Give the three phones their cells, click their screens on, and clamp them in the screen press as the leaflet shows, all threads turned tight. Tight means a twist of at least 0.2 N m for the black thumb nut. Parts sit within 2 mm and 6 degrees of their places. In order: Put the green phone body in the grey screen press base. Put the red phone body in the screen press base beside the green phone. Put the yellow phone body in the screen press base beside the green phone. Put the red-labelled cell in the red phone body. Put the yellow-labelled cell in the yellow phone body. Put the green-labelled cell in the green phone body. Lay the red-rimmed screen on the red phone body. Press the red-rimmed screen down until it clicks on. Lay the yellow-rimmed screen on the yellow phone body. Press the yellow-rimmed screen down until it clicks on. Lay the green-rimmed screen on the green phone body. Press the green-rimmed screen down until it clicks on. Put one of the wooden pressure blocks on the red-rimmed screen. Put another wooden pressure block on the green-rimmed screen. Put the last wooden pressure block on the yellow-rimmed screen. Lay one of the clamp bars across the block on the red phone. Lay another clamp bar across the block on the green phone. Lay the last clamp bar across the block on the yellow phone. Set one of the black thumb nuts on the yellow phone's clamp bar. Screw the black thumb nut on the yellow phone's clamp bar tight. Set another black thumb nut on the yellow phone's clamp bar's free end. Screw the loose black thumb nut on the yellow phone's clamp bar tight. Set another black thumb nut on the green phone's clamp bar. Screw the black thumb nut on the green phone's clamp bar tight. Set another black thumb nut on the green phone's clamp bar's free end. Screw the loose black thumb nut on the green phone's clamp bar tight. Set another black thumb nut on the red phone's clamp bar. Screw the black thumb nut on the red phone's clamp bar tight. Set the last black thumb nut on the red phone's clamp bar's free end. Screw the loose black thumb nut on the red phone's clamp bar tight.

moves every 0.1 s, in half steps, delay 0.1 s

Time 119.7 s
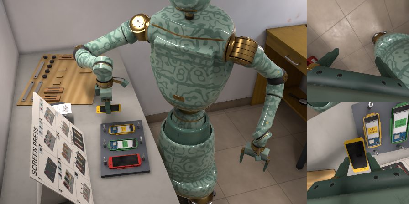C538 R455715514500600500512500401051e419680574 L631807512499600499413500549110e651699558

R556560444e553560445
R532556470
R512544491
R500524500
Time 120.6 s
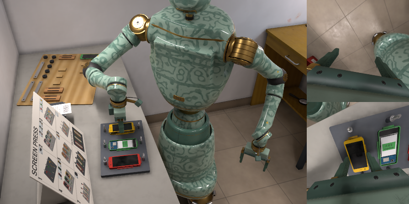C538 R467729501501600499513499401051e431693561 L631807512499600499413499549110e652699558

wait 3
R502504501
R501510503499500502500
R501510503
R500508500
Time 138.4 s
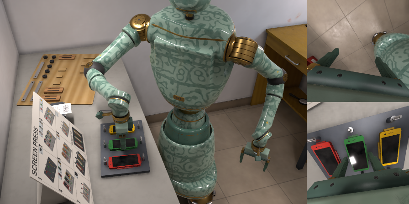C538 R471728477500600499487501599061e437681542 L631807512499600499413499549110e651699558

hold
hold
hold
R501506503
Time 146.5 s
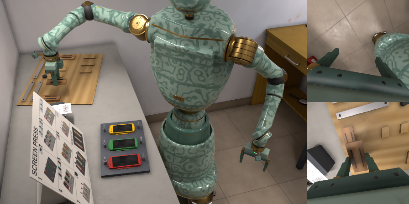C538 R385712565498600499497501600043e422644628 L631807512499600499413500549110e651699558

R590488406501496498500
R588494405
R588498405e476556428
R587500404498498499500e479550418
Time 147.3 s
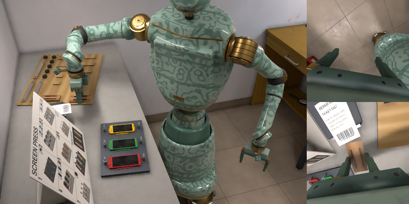C538 R422710524498600499493500600043e414664599 L631807512499600499413500549110e651699558

R582498399498496499500
R581498398498496499500
R579500397e533514381
R577500396498498499500e543512384
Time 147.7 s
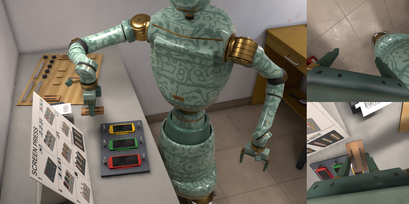C538 R440709503498600500490500600043e416668573 L631807512499600499413500549110e651699558

R575500395498496499500e552508387
R574502394e561504392
R574506394498498499500e571506395
R574514394498498499500e582510404
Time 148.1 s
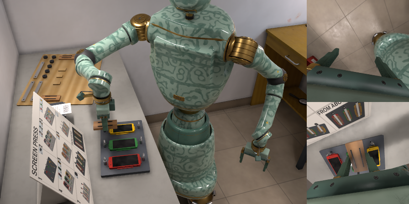C538 R456710480499600500488500599043e427670549 L631807512499600499413500549110e651699558

R570528397e592514411
R566542404498498499500e598518424
R553562424
R536572447
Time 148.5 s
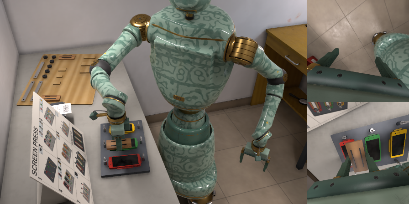C538 R472718458499600501487499599043e452673526 L631807512499600499413499549110e651699558

R518564471
R505546491
R498524499
hold
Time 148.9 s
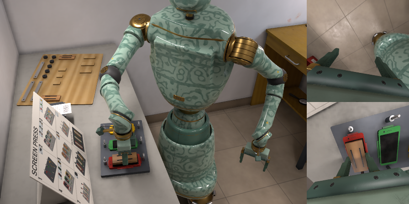C538 R475728454499600500487500599043e458677524 L631807512499600499413500549110e651699558

hold
R499500502
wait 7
R499498502
hold
hold
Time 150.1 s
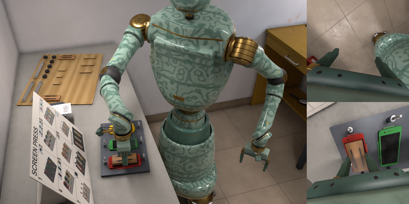C538 R474729454499600500487500599043e458677525 L631807512499600499413499549110e651699558

hold
R499504502
R499508502
R499506502502500501500
hold
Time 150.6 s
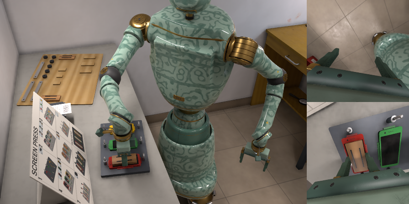C538 R474730454499600500487500599043e458677525 L631807512499600499413499549110e651699558

R502500501
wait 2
R502500501500500500510
R502500501500500500507
hold
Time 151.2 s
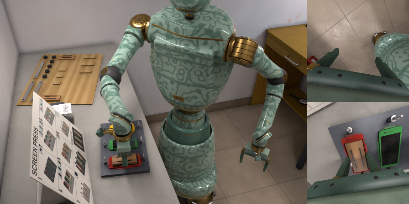C538 R474730454499600500487499599053e458677525 L631807512499600499413499549110e651699558

hold
hold
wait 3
R497496501498500499500
R497494501
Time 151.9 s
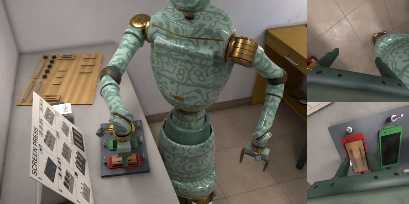C538 R474730454499600500487499599050e458677525 L631807512499600499413499549110e651699558

R497496501498500499500
hold
hold
R499500502500500500490
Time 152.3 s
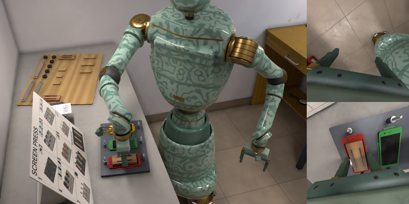C538 R474729454499600499487501599050e457678525 L631807512499600499413499549110e651699558

hold
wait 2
R500498500500500500496
R500494500
R500490500
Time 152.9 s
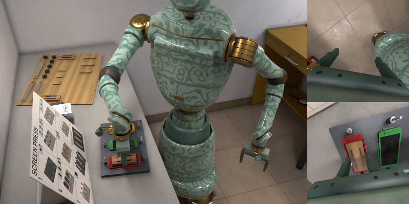C538 R474729454499600499487501599043e457678525 L631807512499600499413499549110e651699558

hold
hold
R502498501
hold
hold
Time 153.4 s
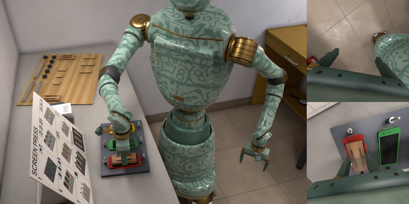C538 R474728454499600499487501599043e457677525 L631807512499600499413499549110e651699558

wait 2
R500500500
R503504499
R503506499
R500504500499500502500
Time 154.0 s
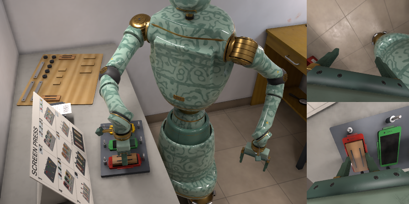C538 R474729454499600499487501599043e457677525 L631807512499600499413499549110e651699558

R500502500
hold
hold
hold
R499500502500500500510
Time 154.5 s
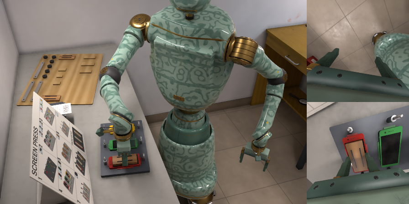C538 R474729454499600499487501599043e457677525 L631807512499600499413499549110e651699558

R499500502500500500507
hold
hold
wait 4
R500484500
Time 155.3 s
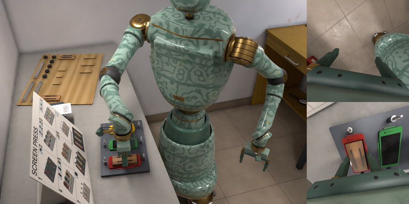C538 R474729454499600499487501599050e457678525 L631807512499600499413499549110e651699558

R498470504500500500503
R490460522
R478462545
R463466576
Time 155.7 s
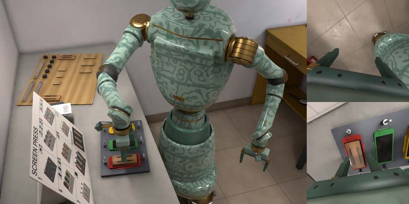C538 R473723457499600499487501599050e454676526 L631807512499600499413499549110e651699558

R453472599501502498503
R447480614
R444486620
R443488621e423494604
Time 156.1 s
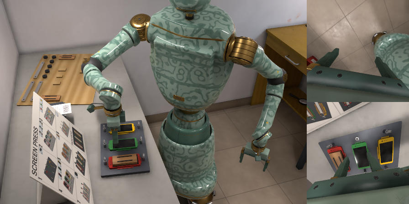C538 R463718478499600498488502599053e435676541 L631807512499600499413499549110e651699558

R443490621504502500500e434494608
R444494620e445490613
R442494619503502499500e452484622
R444494620e462480628
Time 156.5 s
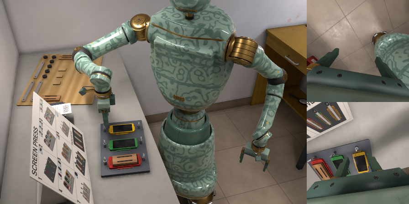C538 R451716502499600498489501599053e421674564 L631807512499600499413499549110e651699558

R443496621503502499500e473476633
R443498621
R444498620503502499500
R444498620
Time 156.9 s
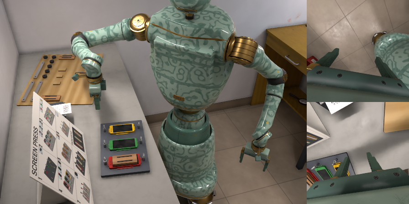C538 R437715531499600499490501599053e414667600 L631807512499600499413499549110e651699558

R444498620502502501500
R442498619502504501500
R443498617
R445498618501502498500
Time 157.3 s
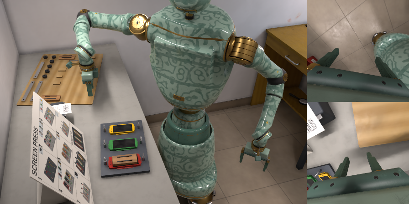C538 R426715553499600499492501600053e418652621 L631807512499600499413499549110e651699558

R445498618e568408580
R443498617500502500500e571428571
R444500615500502500500e567448557
R443502617e561462547
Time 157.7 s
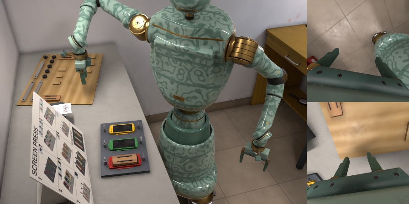C538 R412715581500600499493501600053e435629643 L631807512499600499413499549110e651699558

R443502617503502499500e553476540
R443502617e545486534
R444502615500502500500e538496527
R444504615e530504523
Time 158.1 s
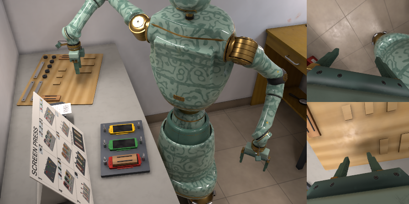C538 R400716605500600499495501600053e446626650 L631807512499600499413499549110e651699558

R443506617502502501500e518510517
R441506616e510518515
R444508615e503526511
R444510615502500501500e494532506
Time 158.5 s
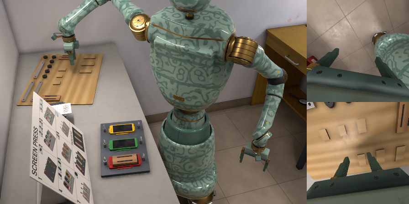C538 R389717627500600499496501600053e448628653 L631807512499600499413499549110e651699558

R442514614502502501500
R440518613
R444524611
R448532599
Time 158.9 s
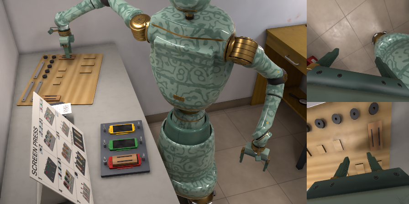C538 R376721655500600499497501600053e443639652 L631807512499600499413499549110e651699558

R457538583502500501500
R470536550
R484530521502500501500
R494518503
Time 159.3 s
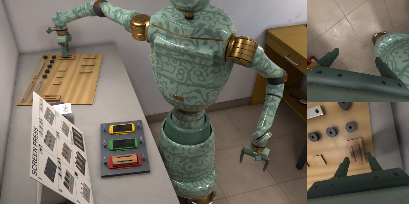C538 R370728667500600500497501600053e436648647 L631807512499600499413500549110e651699558

hold
hold
hold
R500500500
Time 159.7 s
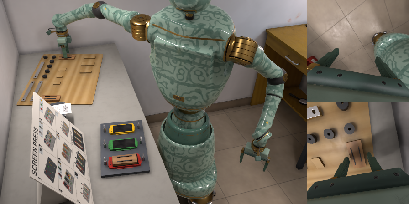C538 R370729667500600500497500600053e435650646 L631807512499600499413500549110e651699558

hold
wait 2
R500508496
R501516494499502502500
R500520496
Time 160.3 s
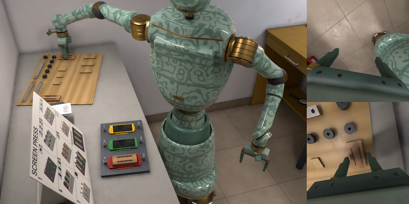C538 R370731667500600500497500600053e434650646 L631807512499600499413499549110e651699558

R502518501e502516501
R500510500
hold
R500500500
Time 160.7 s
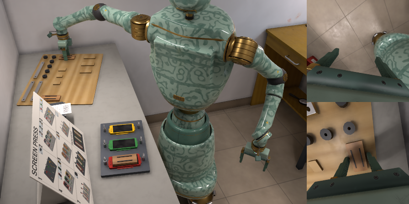C538 R370734667499600500498500600053e435653646 L631807512499600499413500549110e651699558

R500500500500500500487
hold
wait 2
R500498500502500501496
R500492500
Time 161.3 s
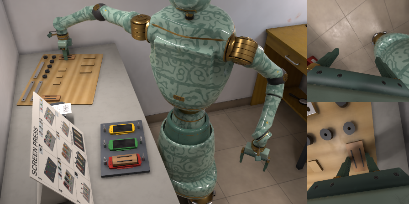C538 R370734667499600500498500600043e435653646 L631807512499600499413500549110e651699558

R500486500500500500500
R500484500
R500484500
R502488501
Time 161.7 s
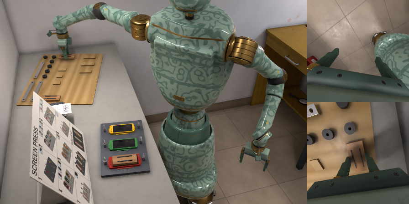C538 R370732667499600500498500600043e435651646 L631807512499600499413500549110e651699558

hold
hold
hold
hold
R502484496
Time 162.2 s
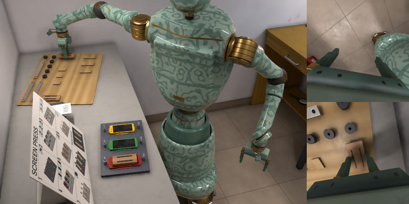C538 R370730667499600500498500600043e436651647 L631807512499600499413500549110e651699558

R505468491
R515450467
R528436440
R541440413498498499500
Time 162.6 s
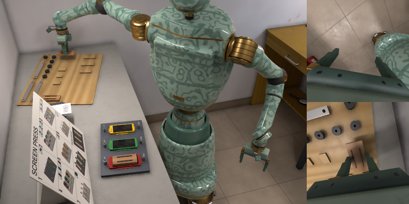C538 R373721660499600501498499600043e442642651 L631807512499600499413500549110e651699558

R551454394
R555470382499498497500e534452512
R557480379499498497500e522464505
R557488379
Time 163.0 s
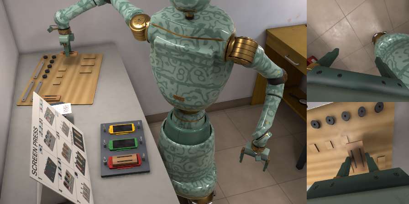C538 R384713636499600501496499600043e449631654 L631807512499600499413500549110e651699558

R557494379496498498500
R557498379
R557500379498498499500e480490482
R557502379e473498478
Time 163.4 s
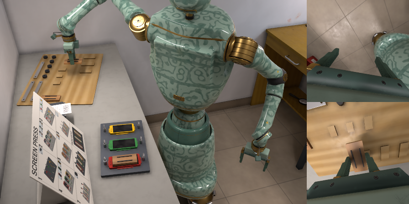C538 R394712614499600500495500600043e448626652 L631807512499600499413500549110e651699558

R559500379498498499500e464504474
R561500380e455508466
R561500380498498499500e448518462
R560502382498496499500e441532454
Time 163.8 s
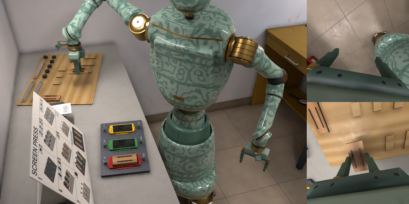C538 R408712586499600500494500600043e438627644 L631807512499600499413500549110e651699558

R560502382e436546447
R561500383498498499500e432564440
R563500384498498499500
R563500384
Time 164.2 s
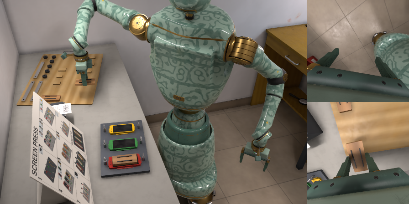C538 R420712564499600499492501600043e427636635 L631807512499600499413500549110e651699558

R563500384500498500500
R565500385
R565500385497498501500
R567500386497498501500
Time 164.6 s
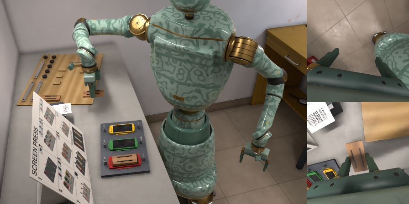C538 R434713539500600499491500600043e416660613 L631807512499600499413500549110e651699558

R568500387
R569500385500498500500
R569502385e518512362
R568506387498498499500e529502372
